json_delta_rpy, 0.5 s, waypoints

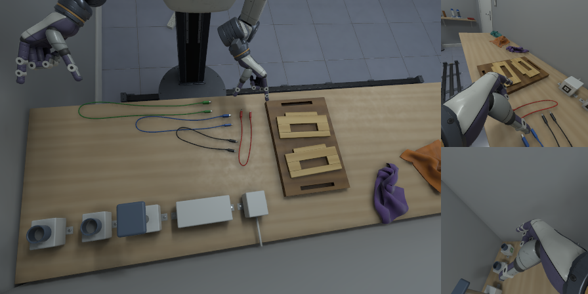R 479 -386 398, 90 0 -43, -2 -100 -3, 72, tips 15 -12 123, 15 105 124, 6 44 74, -10 40 66, -22 39 60. L 424 156 149, 68 -14 -72, -25 -97 -5, 72, tips 15 12 123, 15 -105 124, 6 -44 74, -10 -41 66, -22 -39 60. Base. Camera 826 -111 907, -28 16 -95, 14 98 13

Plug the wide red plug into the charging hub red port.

{"right": {"position": {"x": -6.0, "y": 22.4, "z": -67.5}, "rotation": {"roll": 32.3, "pitch": 7.3, "yaw": 0.9}, "grip": 0.74, "thumb": {"thumb_x": -0.2, "thumb_y": 0.3, "thumb_z": 0.1}, "index": {"index_x": 0.3, "index_y": 0.3, "index_z": 0.4}, "middle": {"middle_x": 0.0, "middle_y": 0.0, "middle_z": -0.1}, "ring": {"ring_x": -0.3, "ring_y": 0.4, "ring_z": 0.8}, "little": {"little_x": 0.3, "little_y": 0.1, "little_z": 0.0}}, "left": {"position": {"x": -6.5, "y": 2.1, "z": -7.7}, "rotation": {"roll": -2.5, "pitch": 2.0, "yaw": 3.0}, "grip": 0.74, "thumb": {"thumb_x": -0.1, "thumb_y": -0.3, "thumb_z": 0.1}, "index": {"index_x": 0.4, "index_y": -0.3, "index_z": 0.4}, "middle": {"middle_x": 0.0, "middle_y": 0.0, "middle_z": -0.1}, "ring": {"ring_x": -0.1, "ring_y": -0.1, "ring_z": 0.1}, "little": {"little_x": 0.3, "little_y": -0.1, "little_z": 0.0}}, "base": {"forward": 0.0, "left": 0.1, "turn_left": 0.0}}
